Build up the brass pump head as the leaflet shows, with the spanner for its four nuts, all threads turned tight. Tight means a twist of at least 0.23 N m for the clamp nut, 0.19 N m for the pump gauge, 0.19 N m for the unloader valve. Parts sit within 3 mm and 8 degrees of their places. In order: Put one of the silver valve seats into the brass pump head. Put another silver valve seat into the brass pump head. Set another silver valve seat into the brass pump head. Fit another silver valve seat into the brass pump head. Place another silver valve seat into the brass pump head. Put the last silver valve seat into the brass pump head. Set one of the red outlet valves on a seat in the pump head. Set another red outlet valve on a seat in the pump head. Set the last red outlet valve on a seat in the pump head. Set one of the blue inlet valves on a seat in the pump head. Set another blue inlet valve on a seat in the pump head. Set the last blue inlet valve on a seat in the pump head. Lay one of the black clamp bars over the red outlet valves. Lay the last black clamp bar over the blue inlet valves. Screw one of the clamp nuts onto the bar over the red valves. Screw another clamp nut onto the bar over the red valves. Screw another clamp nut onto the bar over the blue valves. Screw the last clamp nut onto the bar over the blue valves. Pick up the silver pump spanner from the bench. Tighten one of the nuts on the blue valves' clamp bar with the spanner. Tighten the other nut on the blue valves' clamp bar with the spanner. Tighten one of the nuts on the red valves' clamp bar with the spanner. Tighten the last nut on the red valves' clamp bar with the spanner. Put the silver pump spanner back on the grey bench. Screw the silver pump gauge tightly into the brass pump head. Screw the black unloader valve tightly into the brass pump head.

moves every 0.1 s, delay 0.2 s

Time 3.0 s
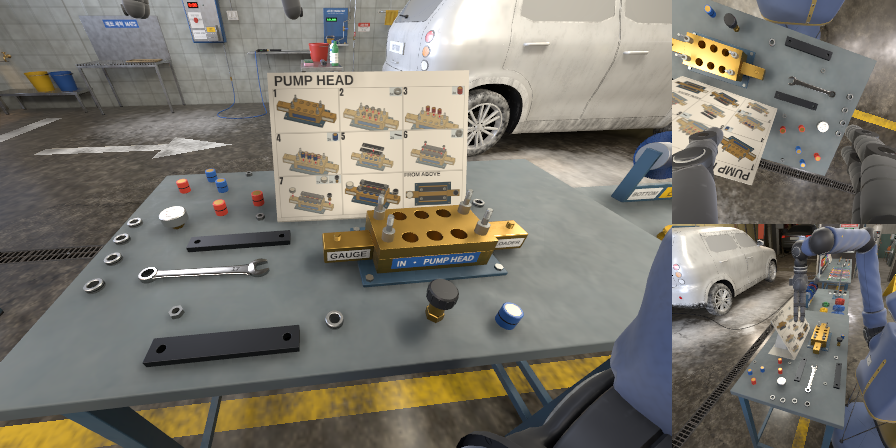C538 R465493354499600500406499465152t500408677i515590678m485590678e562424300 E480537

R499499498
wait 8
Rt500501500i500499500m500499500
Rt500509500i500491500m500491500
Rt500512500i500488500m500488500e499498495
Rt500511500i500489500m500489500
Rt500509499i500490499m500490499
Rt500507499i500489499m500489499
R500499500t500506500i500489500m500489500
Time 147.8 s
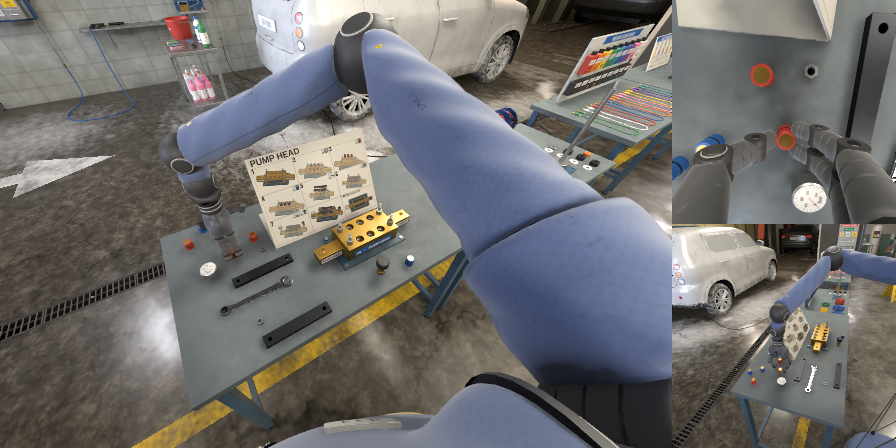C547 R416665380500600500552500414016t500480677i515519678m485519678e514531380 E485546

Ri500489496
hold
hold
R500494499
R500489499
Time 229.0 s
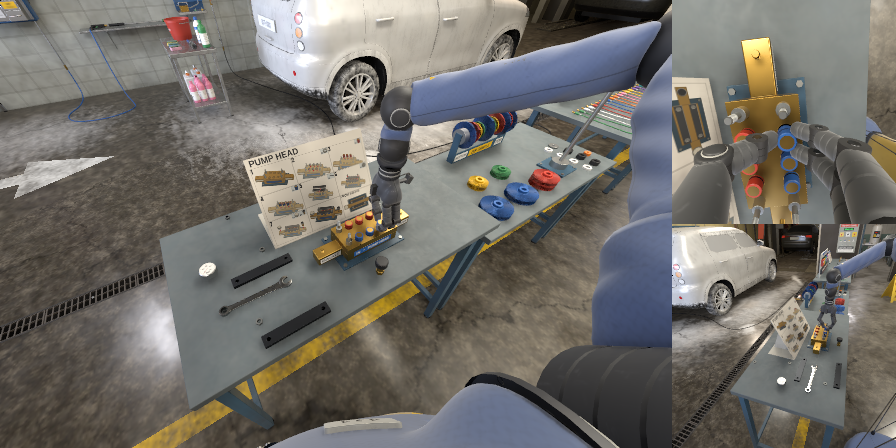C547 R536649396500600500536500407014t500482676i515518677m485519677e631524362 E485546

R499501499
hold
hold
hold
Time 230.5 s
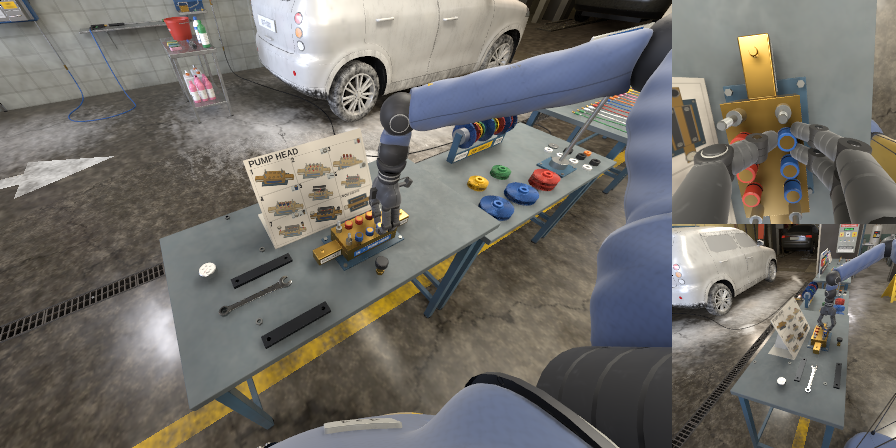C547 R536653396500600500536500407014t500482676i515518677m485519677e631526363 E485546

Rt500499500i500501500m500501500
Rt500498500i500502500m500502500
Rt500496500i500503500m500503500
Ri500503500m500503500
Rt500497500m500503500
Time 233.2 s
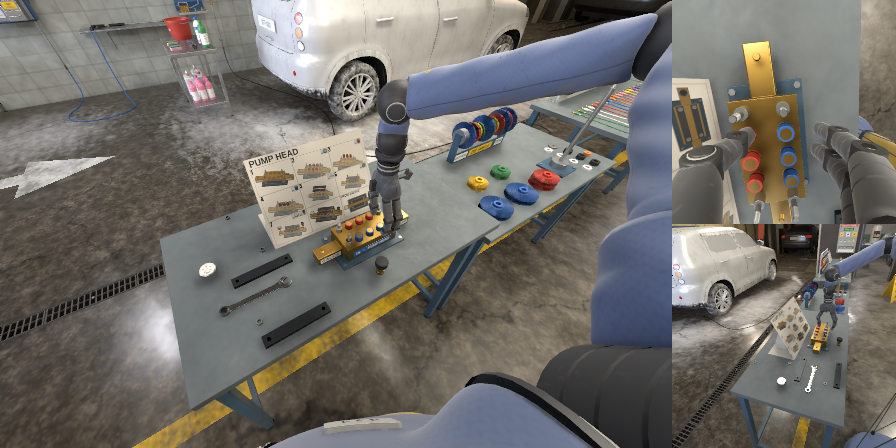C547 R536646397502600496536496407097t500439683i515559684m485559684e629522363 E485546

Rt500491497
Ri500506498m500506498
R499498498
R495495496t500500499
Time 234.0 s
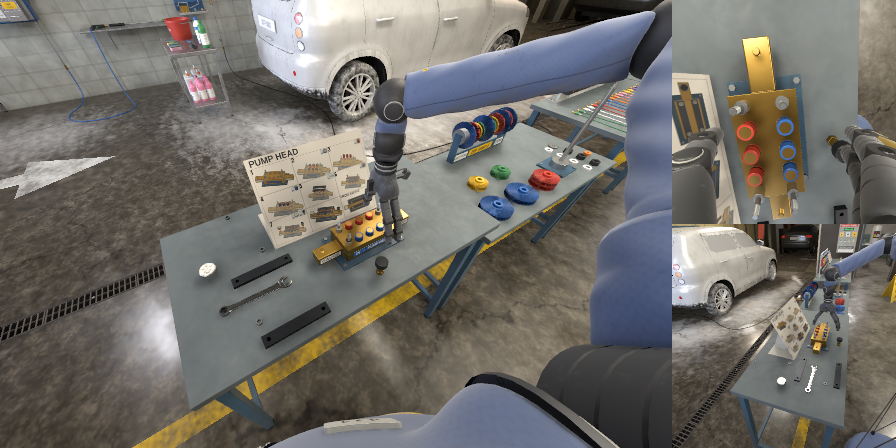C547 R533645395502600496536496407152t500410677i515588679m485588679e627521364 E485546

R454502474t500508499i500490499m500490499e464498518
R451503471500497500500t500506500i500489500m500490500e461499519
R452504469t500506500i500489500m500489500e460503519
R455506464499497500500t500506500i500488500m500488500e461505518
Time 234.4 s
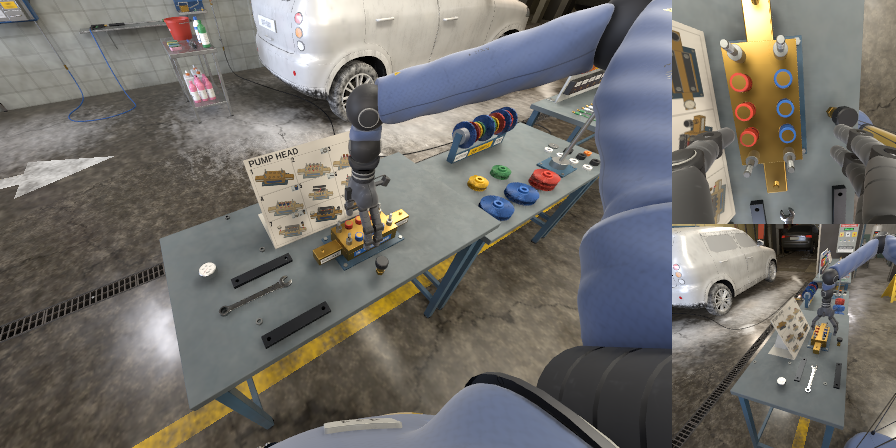C547 R516645386502600497539496408126t500424677i515573678m485573678e615519370 E485546

R458506460499497501500t500507500i500489500m500489500e462505515
R462505457500497501500t500508500i500488500m500489500
R466505454500497501500t500508500i500488500m500488500
R469505451499497500500t500509500i500488499m500488500
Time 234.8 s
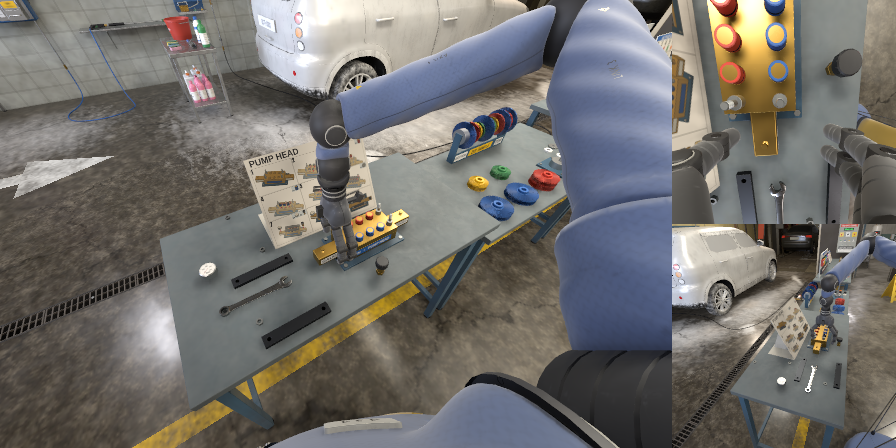C547 R498648371502600496543496410105t500432677i515559678m485560678e597520378 E485546

R471505450499497500500t500509500i500488493m500488495e461505510
R473506449500497500500t500509500i500488488m500488489e458505509
R474505448500497501500t500509500i500487484m500487483e457507507
R476505449t500509499i500496493m500491487e458509506
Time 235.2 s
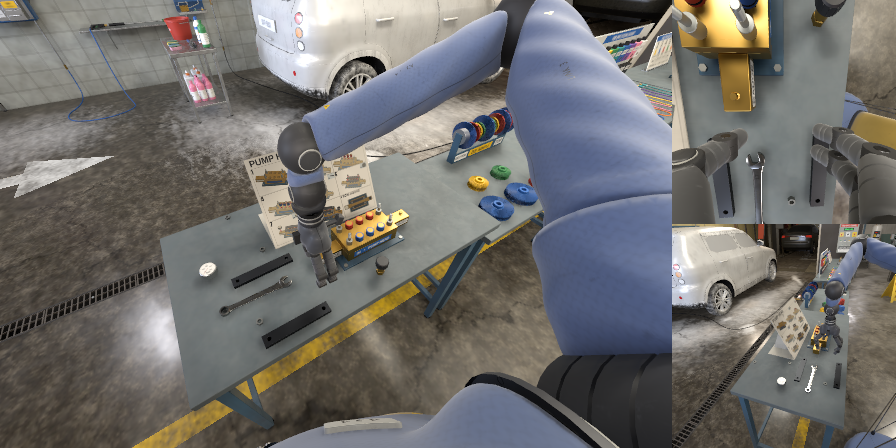C547 R486651351503600497547496412079t500442677i515544674m485545676e579521383 E485546

R477505451499498500500t500511491i500497493m500497492e456508505
R480505456499497500500t500512487i500498497m500499497e458508503
R483503463t500512484
R488502473t500508494i500499499m500498500
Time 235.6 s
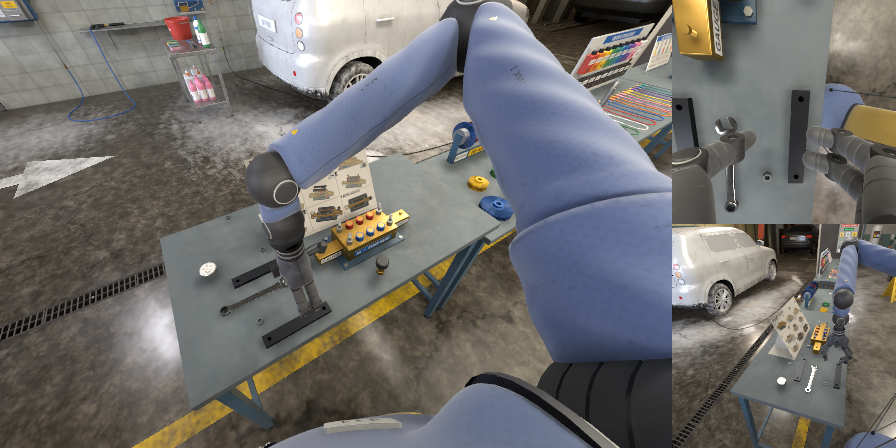C547 R476654331503600497550496413057t500455672i515535662m485534661e559523386 E485546

R492501482t500502502i500496498m500496499
R496500491t500498502i500500499m500499500
R498499497500499500500t500501497i500499500
R499499499t500503496i500499500m500499500
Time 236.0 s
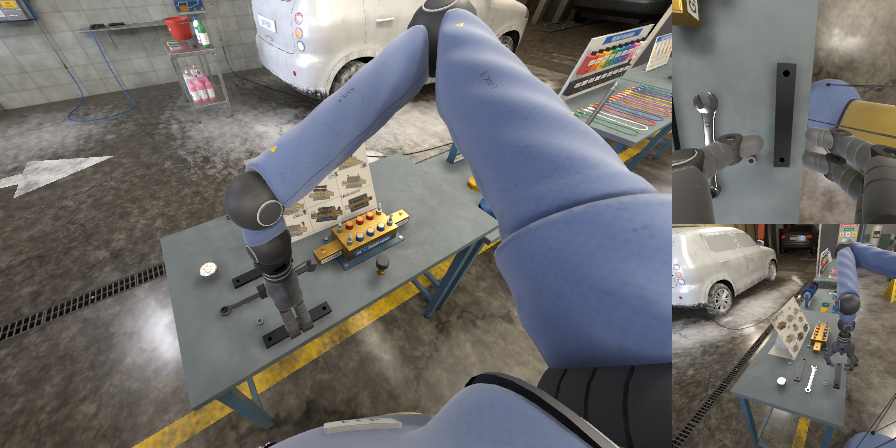C547 R472655321503600497551496414045t500464664i515532660m485532660e546526386 E485546

Rt500501496i500501500m500501500
Rt500501497i500501500
Rt500500498
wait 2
R501505499
R503512500
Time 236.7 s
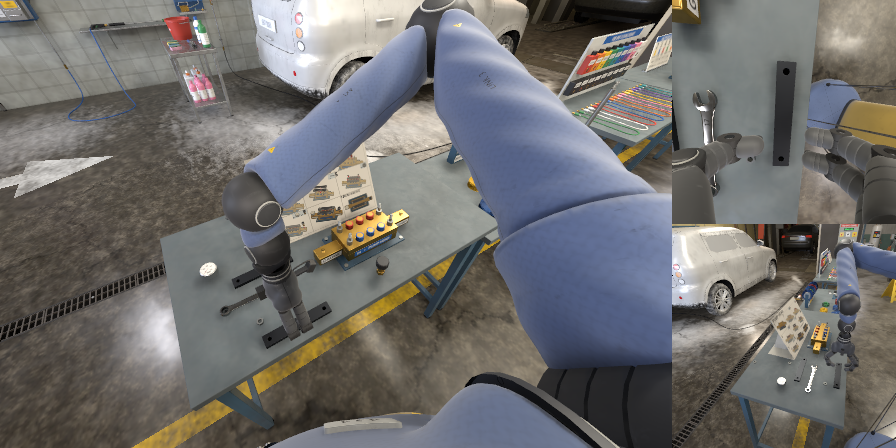C547 R472655321503600497552496414045t500465659i515533660m485532660e545526386 E485546

R505520501
R506525502
R505525501
R503523501e506518504
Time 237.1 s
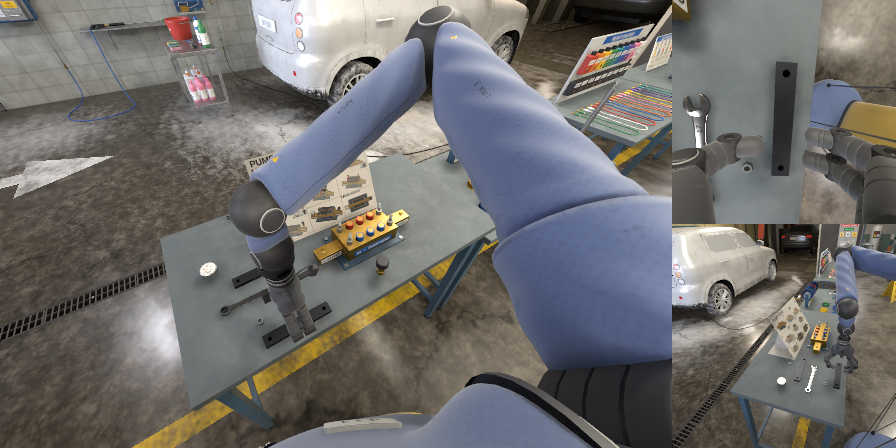C547 R473661322503600497552496414045t500465659i515533660m485532660e546530387 E485546

R501520500
R500517499500500500500
R500513498
R500509499
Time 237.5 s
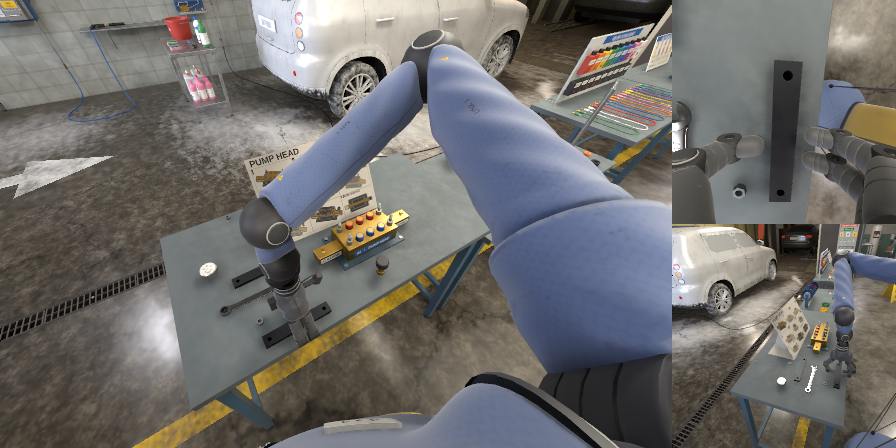C547 R475671322503600496552496414045t500465659i515533660m485532660e546538388 E485546

R499504499
hold
hold
Rt500499502
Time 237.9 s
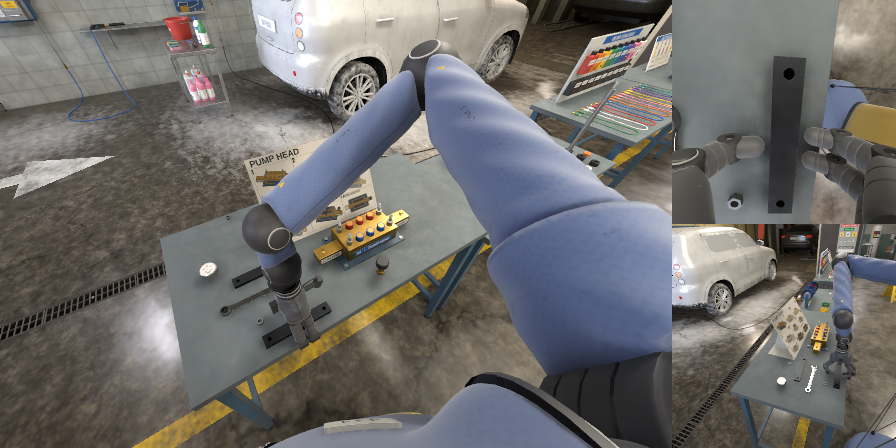C547 R475674322502600497552496414044t500466657i515533660m485532660e546542388 E485546

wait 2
Rt500505501i500496500m500495500
hold
Rt500505501i500496500
R500501498t500503501i500496500m500495500
Rt500502501i500496500m500495500
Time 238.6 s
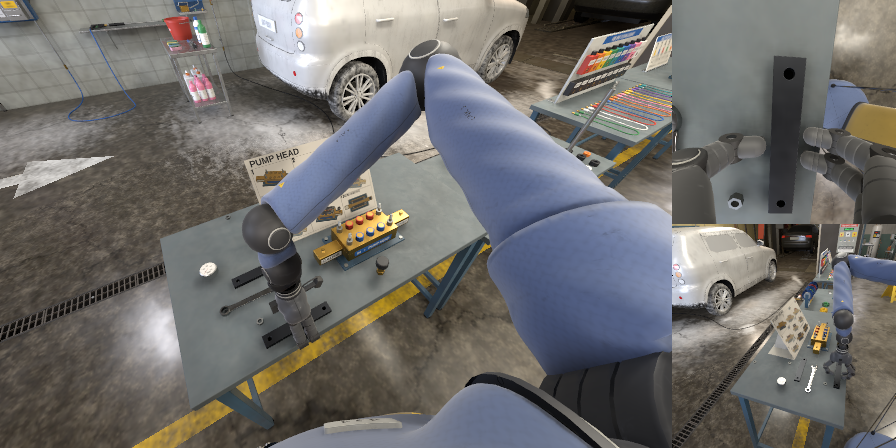C547 R475674322502600497552496414038t500469658i515530660m485529660e546542388 E485546

Rt500497501i500496500
Ri500496501m500501500
Ri500496501
Rt500499501i500501500m500499500
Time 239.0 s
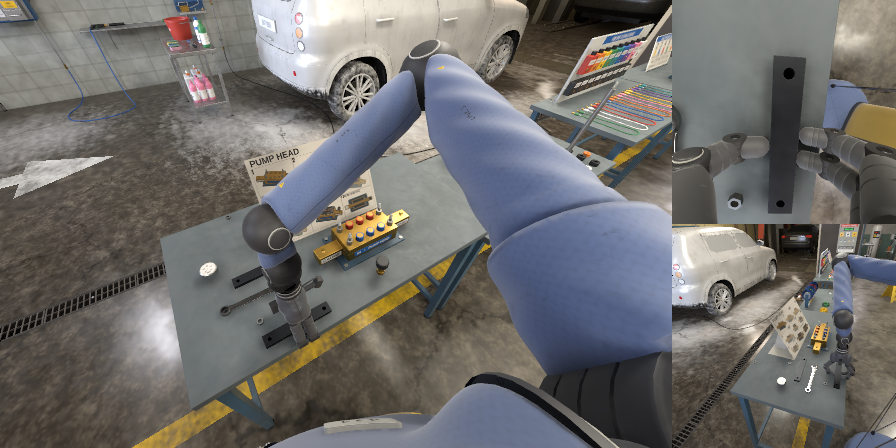C547 R475674322502600497552496414032t500471657i515526660m485525660e546542388 E485546

Rt500504500i500497499m500495499
Rt500510498i500493497m500490497
Rt500513495i500489495m500488495
Rt500511496
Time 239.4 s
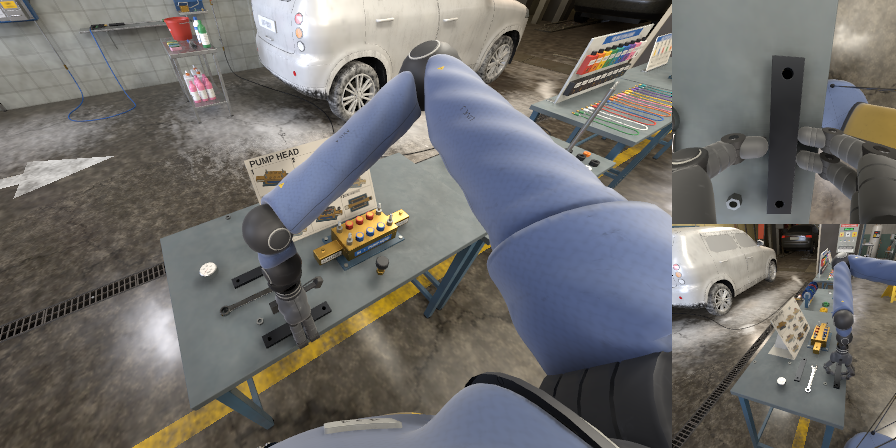C547 R475674322502600497552496414032t500471657i515525660m485525660e546542388 E485546

Rt500512496i500489496m500489496
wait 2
Rm500489495
R499500499500500500500
R500499499501500501500
R500499498502500501500
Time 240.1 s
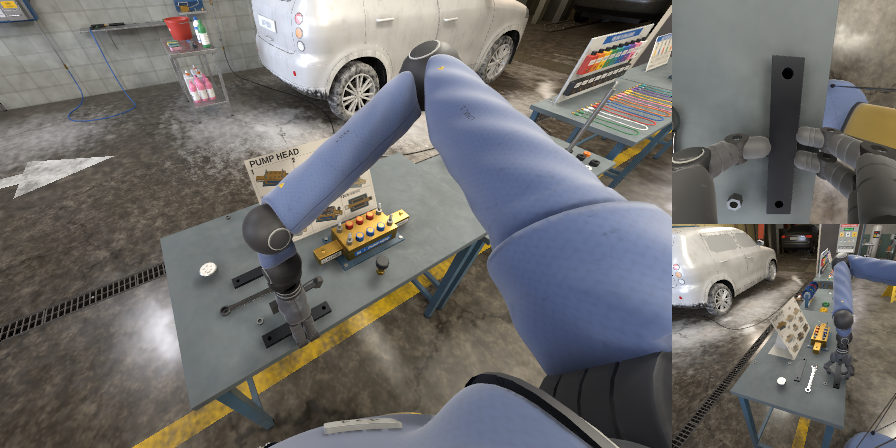C547 R475674322502600497552496414026t500474657i515523660m485523660e546542388 E485546

R500498498502500501500
R499495498502500501500
R499492499
R499488499
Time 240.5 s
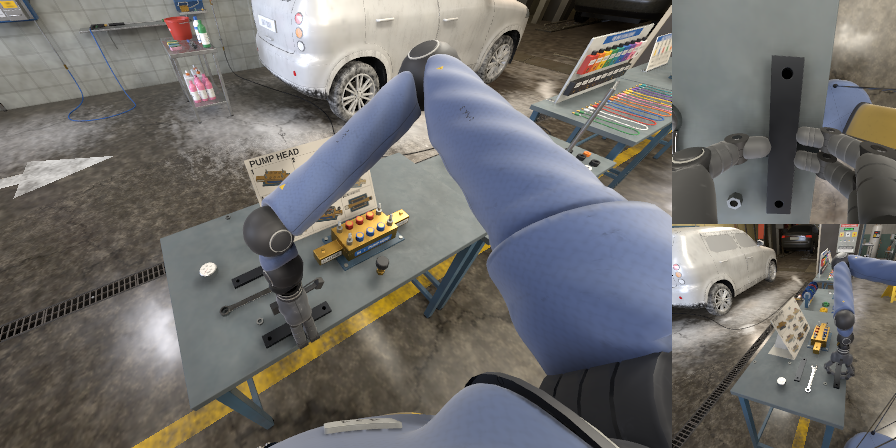C547 R475674322501600499552498414026t500474657i515522660m485522660e546542388 E485546

R500485499
R499482499
R499481499
R501477501e510480498
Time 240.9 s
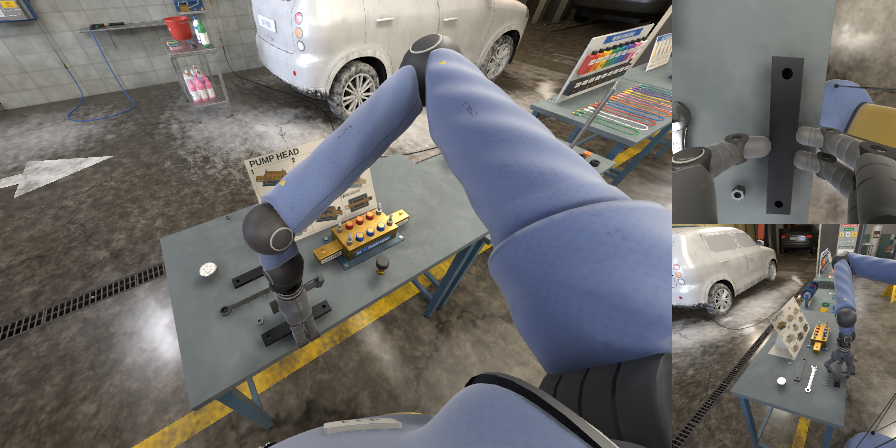C547 R475671322500600500552500414026t500473658i515522660m485522660e546539388 E485546

R503471506t500513493e515474496
R508465514e531470496
R514463525e545470494
R520466534e555473492
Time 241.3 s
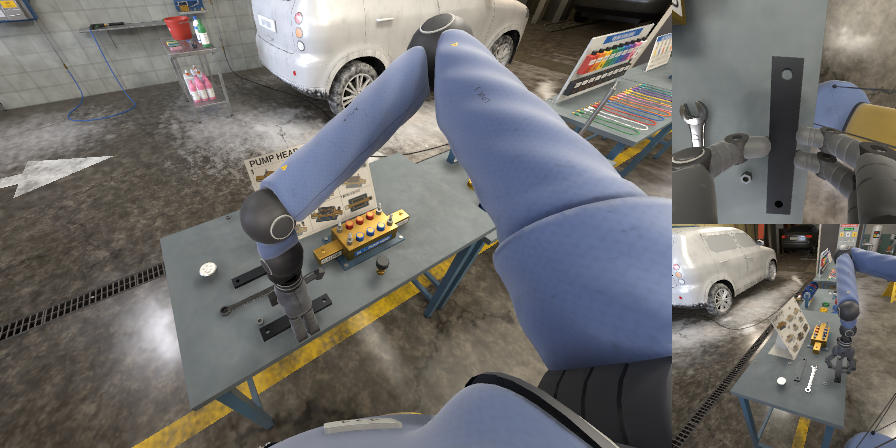C547 R476662323500600500552500414026t500473658i515522660m485522660e549531387 E485546

R522471540e559479491
R524477543e559484489
R525481545e557489488
R525485546e552494487
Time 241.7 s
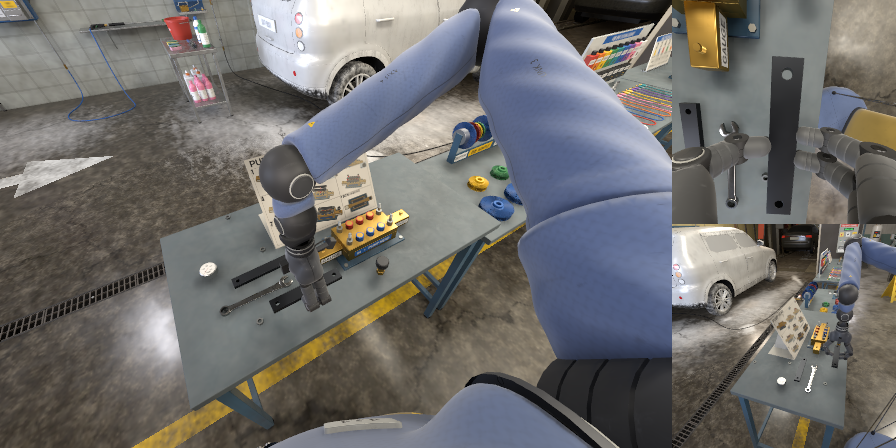C547 R483649336500600500552500414026t500474658i515522660m485522660e569520384 E485546

R526487546e549496487
R526489547e545499487
R527489547e541497486
R526491547e536499487
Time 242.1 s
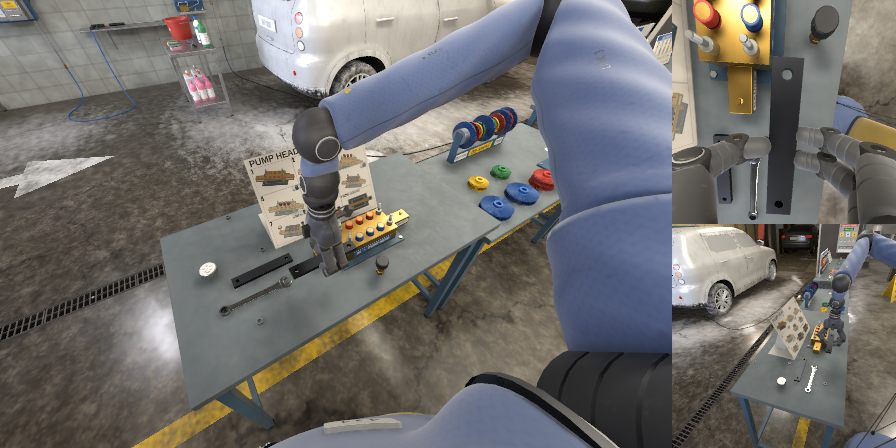C547 R494643356500600499552499414026t500474658i515522660m485522660e591516379 E485546

R526491547e531502488
R526492547e528503489
R526494547e526501489
R525496545e520502491
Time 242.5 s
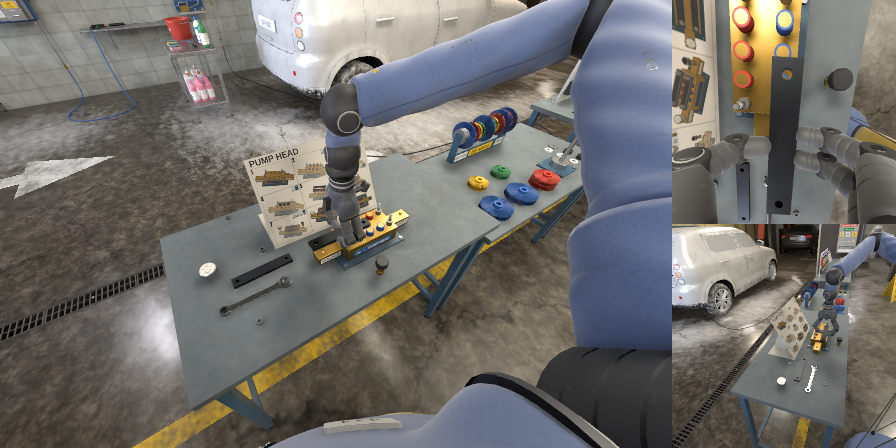C547 R505640376500600499552499414026t500474658i515522660m485522660e606516374 E485546

R523498541e515505494
R519502533e510507497
R514506524e507507499
R508509514e502508501
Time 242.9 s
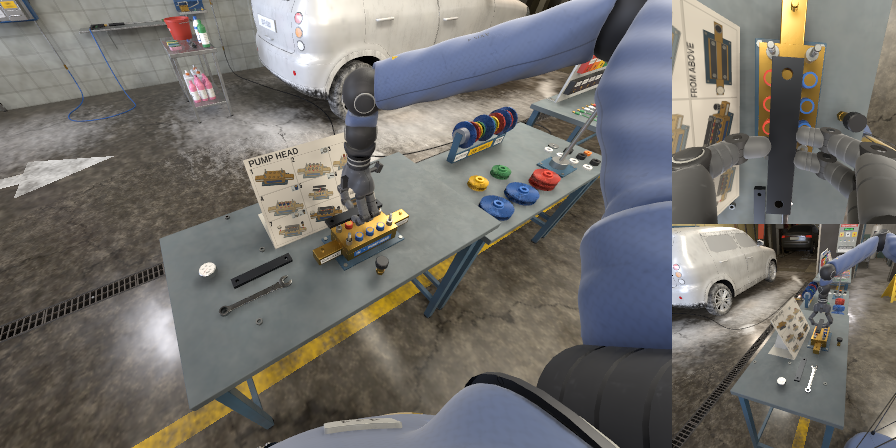C547 R516639395500600499552499414026t500474658i515522660m485522660e614516370 E485546

R503510506e500508502
R500508500
Rm500490496
R499497498501499500500
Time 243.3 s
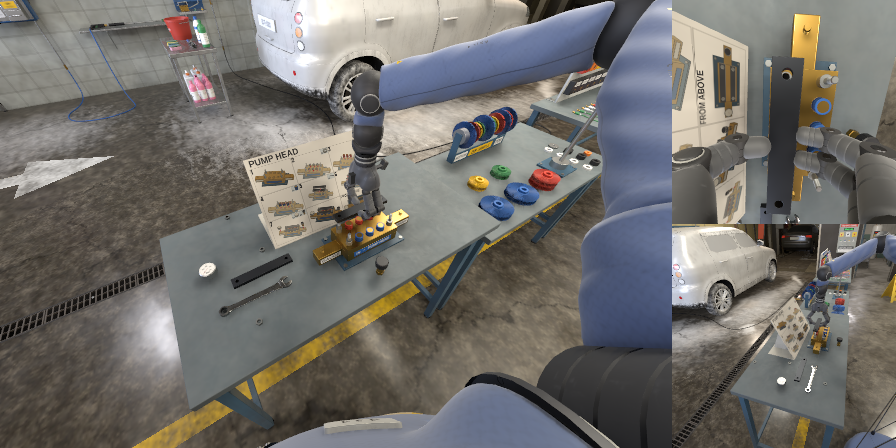C547 R520644402500600499552499414026t500474658i515522660m485522660e616519370 E485546

hold
R499497499501500500500
hold
hold
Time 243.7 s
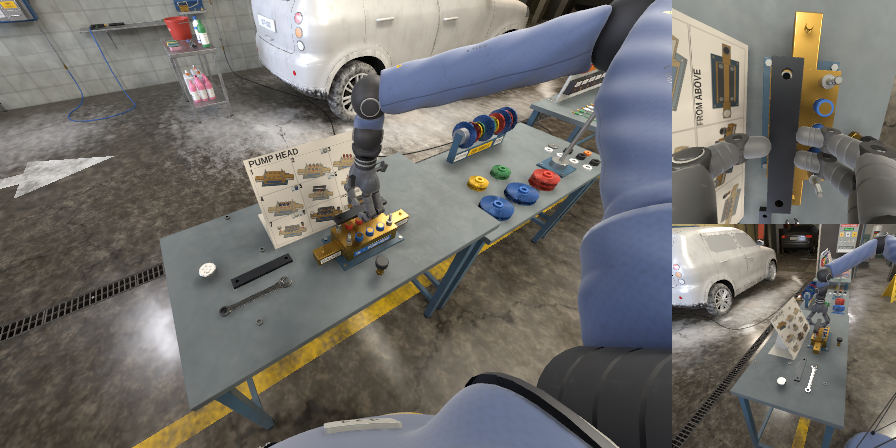C547 R520645402500600500552500415026t500474658i515522660m485522660e616520370 E485546

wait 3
R498497498
R498498498
R498499498
R499499498
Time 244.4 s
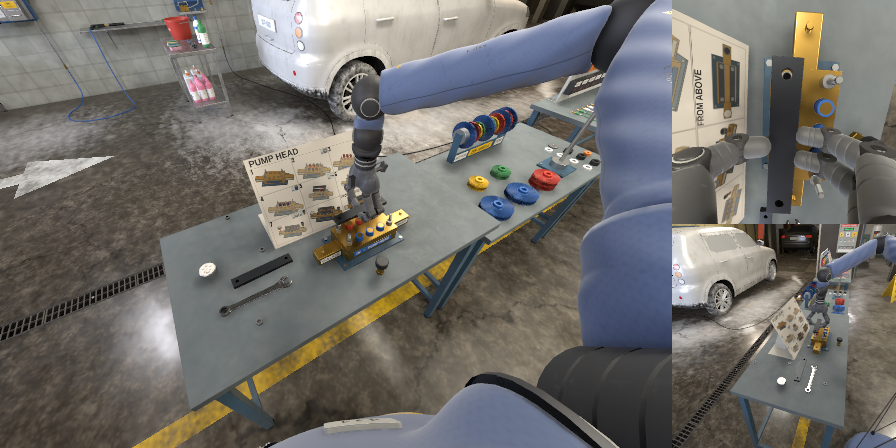C547 R520645403500600500552500415026t500474658i515522660m485522660e616520370 E485546

R499499499
R500500499
R499500499
R499500498
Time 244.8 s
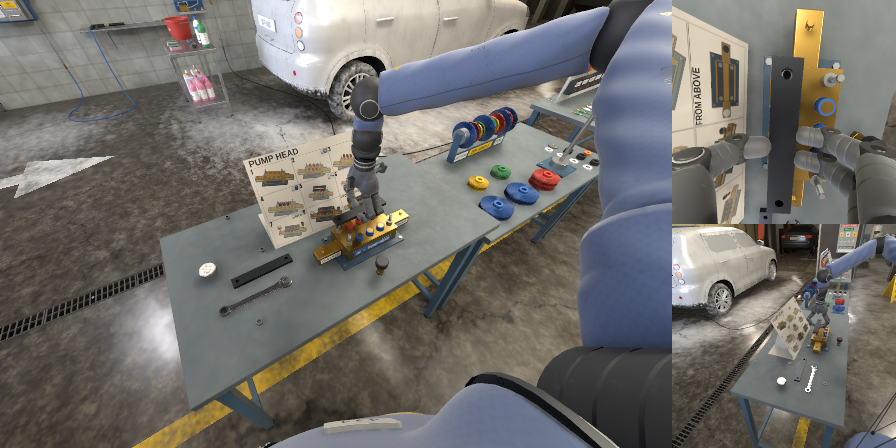C547 R520646402500600500552500415026t500474658i515522660m485522660e615520370 E485546

hold
hold
hold
hold
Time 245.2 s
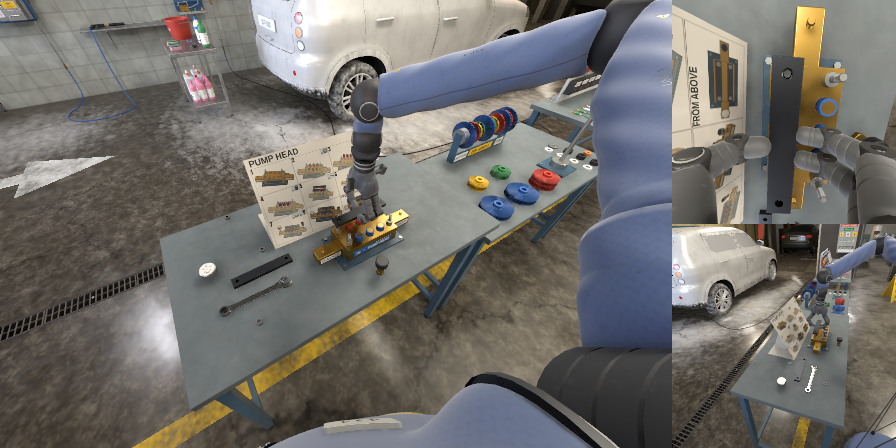C547 R520647402500600500552500415026t500474658i515522660m485522660e615521371 E485546

hold
R500499499
R500501499
R500502499
R499502499
R499502499
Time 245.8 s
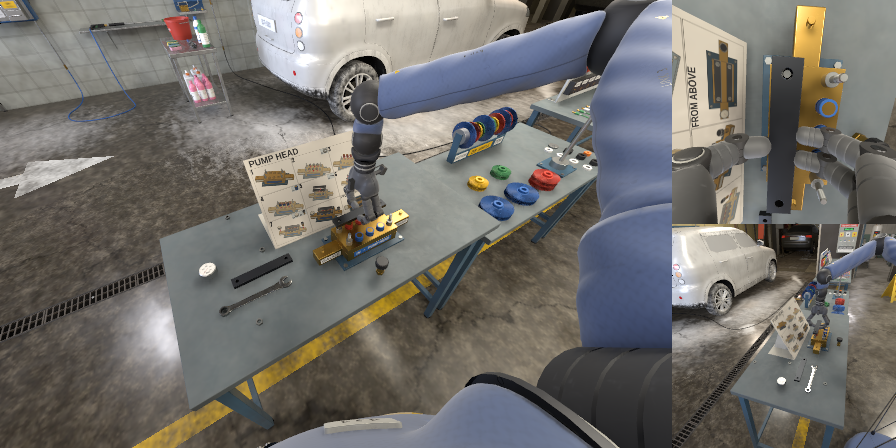C547 R520648402500600500552500415026t500474658i515522660m485522660e615522371 E485546

R499502499
R499502499
R499503498
R500503498
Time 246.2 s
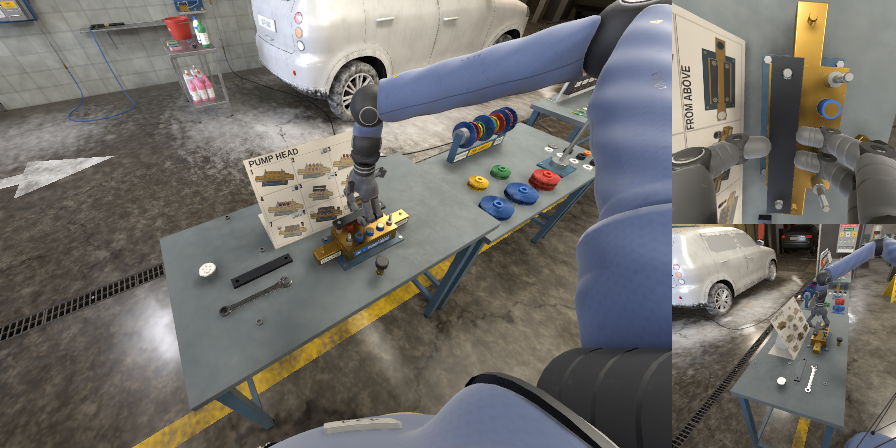C547 R520650402500600500552500415026t500474658i515522660m485522660e615523371 E485546

R500502499
R499500499
R499500499t500510494i500493497m500492497
Rt500504498i500497499m500497499
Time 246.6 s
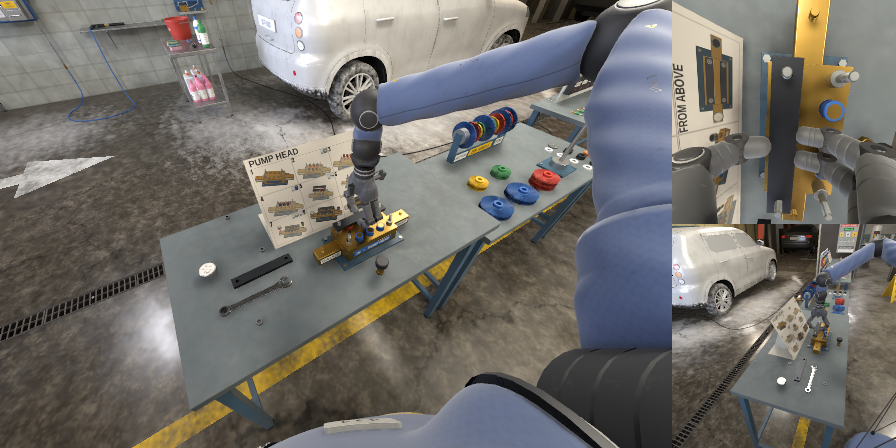C547 R520652402500600500552500415026t500474658i515522660m485522660e615524372 E485546

Rt500499500i500501500m500501500
Rt500498500i500502500m500502500
Rt500497500i500503500m500503500
Rt500496500i500504500m500504500
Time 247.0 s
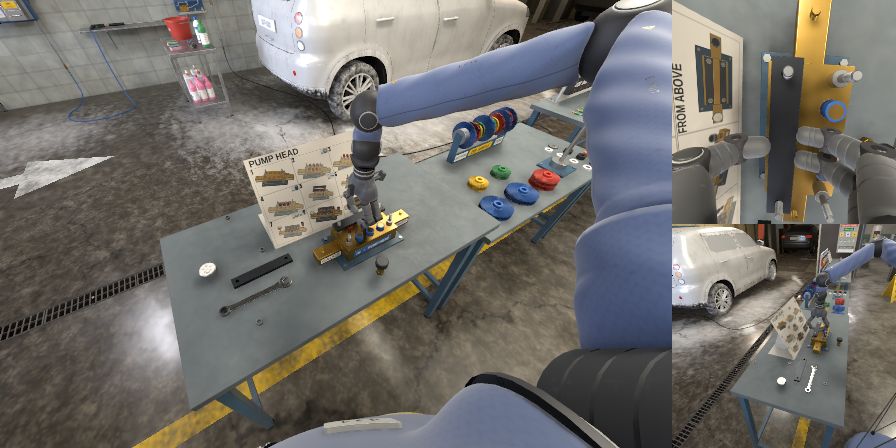C547 R520653403500600500552500415028t500472658i515523660m485523660e615525372 E485546

Rt500496501i500505500m500505500
R499498498t500499501
hold
Rt500501500
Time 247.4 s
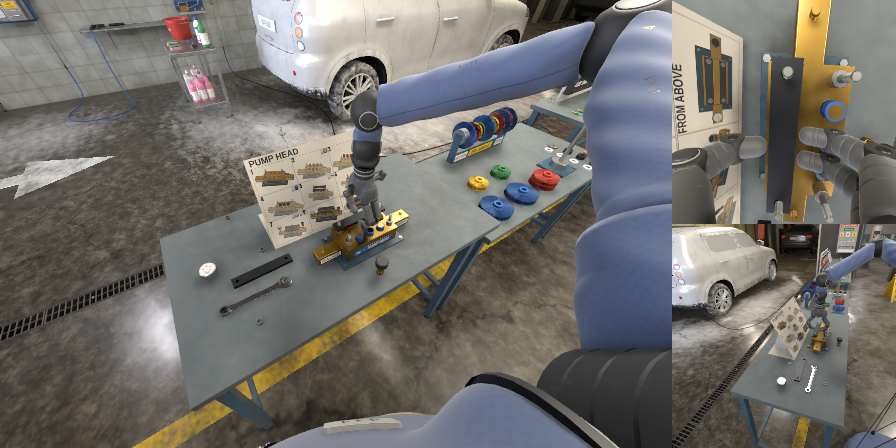C547 R520653403500600500552500415036t500468658i515527660m485527660e615525372 E485546

hold
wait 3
R499492499499500499500
R498484499
R494478497499500499500e495487499
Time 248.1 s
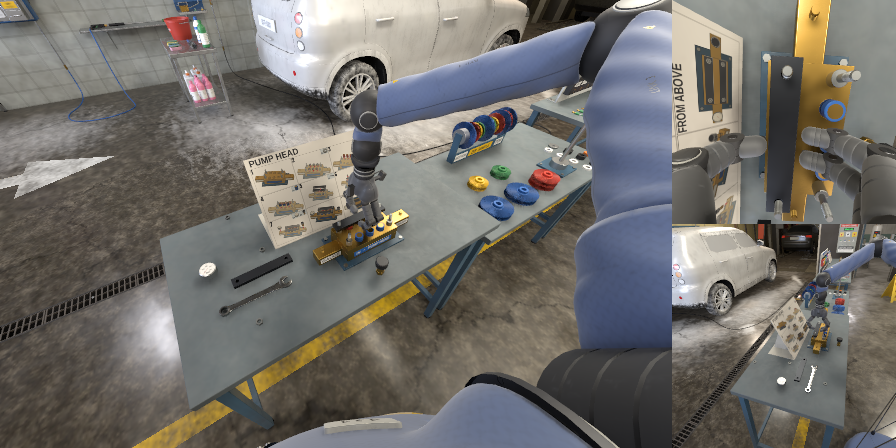C547 R520653402500600500552500415038t500469659i515529660m485529660e615525372 E485546

R489477493498500499500
R477480488
R466486483499500499500
R457493478499500499500e463497514
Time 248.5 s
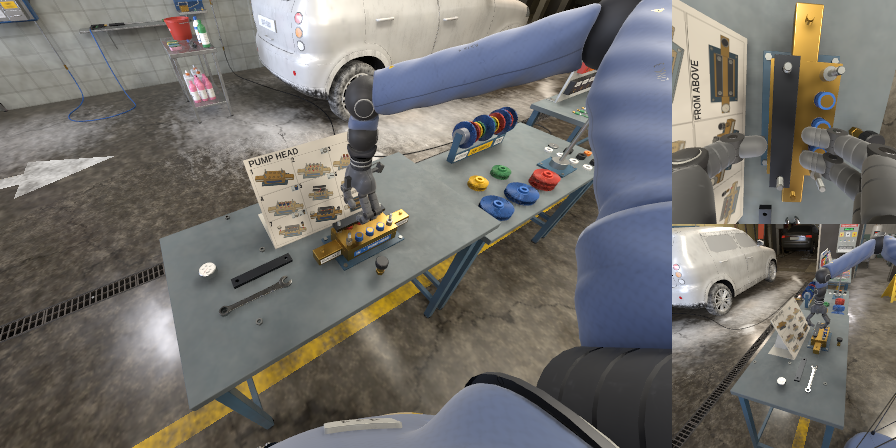C547 R517644401501600498552498415038t500469659i515529660m485529660e612519372 E485546

R452498475499500499500e458498515
R450502474e457502515
R450505474e456505514
R450507474e456507513
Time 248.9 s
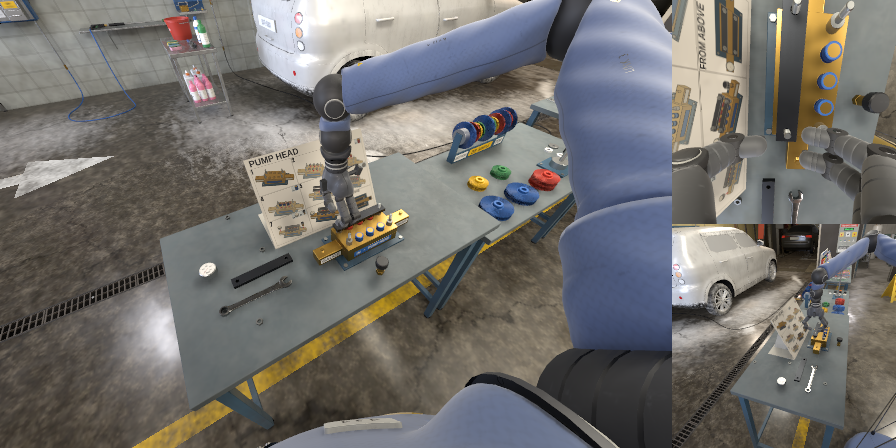C547 R499642392503600497552496415038t500469659i515529660m485529660e598517377 E485546

R450508474e454509512
R450509474e455511511
R450509475e453511509
R451509475e453512507
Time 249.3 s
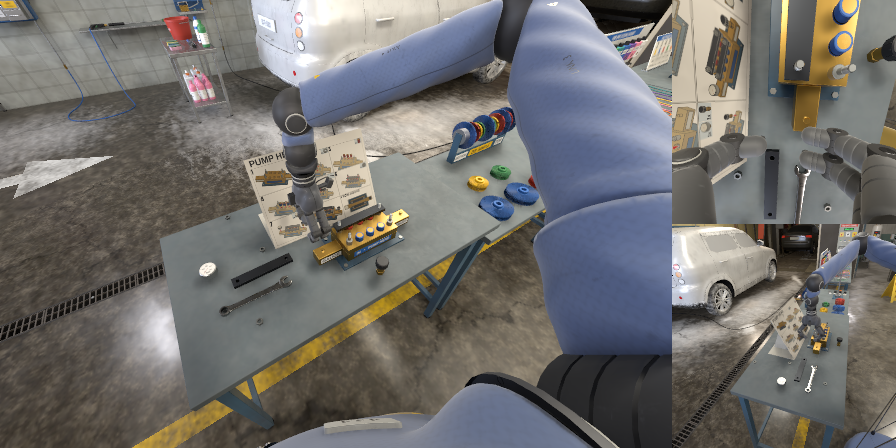C547 R479646382503600497552496415038t500469659i515529660m485529660e579519382 E485546

R451510474e452511505
R452509475e452511503
R453509475e452511501
R459508478
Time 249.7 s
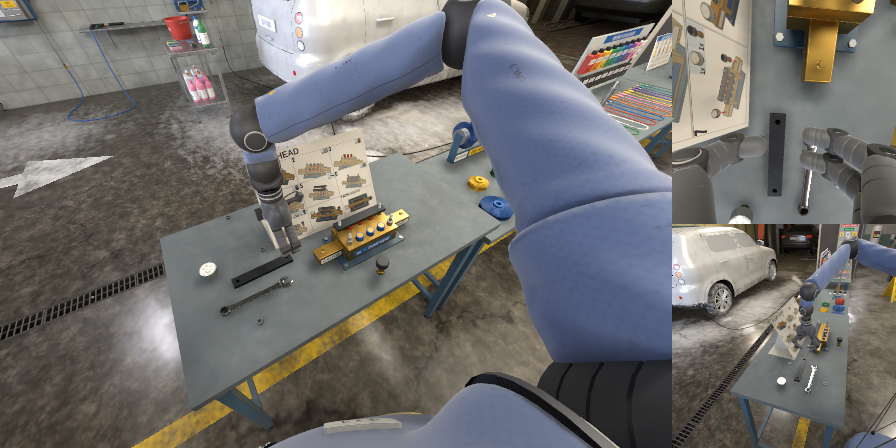C547 R459650372503600497552496415038t500469659i515529660m485529660e558522385 E485546

R466506482
R476504488
R484502491
R492500495
